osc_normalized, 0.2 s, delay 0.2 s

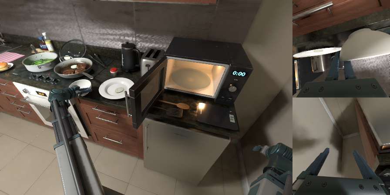R 537 -431 889, 51 -28 -82, 48 88 0, 80. L 623 641 975, 89 -7 -45, 14 98 12, 13. Camera 42 28 1553, 71 24 -66, 32 -95 0

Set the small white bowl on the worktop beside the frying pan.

[0.000, 0.000, 0.000, 0.000, 0.000, 0.000, -1.00, 0.033, 0.004, -0.006, 0.019, 0.004, 0.000, 1.00]
